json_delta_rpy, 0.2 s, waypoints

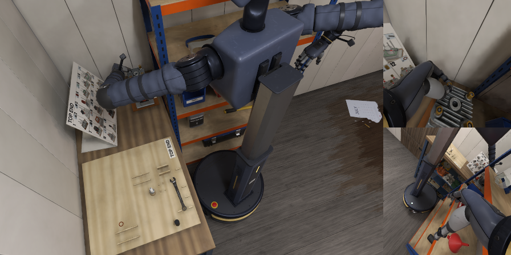R 18 -466 243, 0 0 -100, 13 99 0, 96, tips 15 -12 123, 21 106 124, 4 106 125, -13 107 122, -28 104 102. L 652 275 185, 27 -69 -67, -93 -36 -1, 0, tips 17 -37 124, 16 -56 126, 7 -45 63, -10 -43 56, -22 -42 51. Base. Camera -420 559 1135, 47 -30 -83, -58 -81 -4

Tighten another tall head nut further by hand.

{"right": {"position": {"x": 0.8, "y": -0.2, "z": -0.7}, "rotation": {"roll": 0.1, "pitch": 0.0, "yaw": 0.3}, "index": {"index_x": 0.0, "index_y": -0.1, "index_z": 0.0}, "middle": {"middle_x": 0.0, "middle_y": -0.1, "middle_z": 0.0}, "ring": {"ring_x": 0.0, "ring_y": -0.1, "ring_z": 0.0}}, "left": {"position": {"x": 0.7, "y": -0.6, "z": 0.1}, "rotation": {"roll": -0.2, "pitch": 0.3, "yaw": 0.0}, "grip": 0.03, "thumb": {"thumb_x": 0.1, "thumb_y": 3.6, "thumb_z": -0.1}, "index": {"index_x": -0.3, "index_y": -3.6, "index_z": -0.4}, "middle": {"middle_x": -0.1, "middle_y": 0.0, "middle_z": -0.1}, "ring": {"ring_x": -0.3, "ring_y": -0.1, "ring_z": -0.1}, "little": {"little_x": -0.2, "little_y": -0.5, "little_z": 0.0}}}
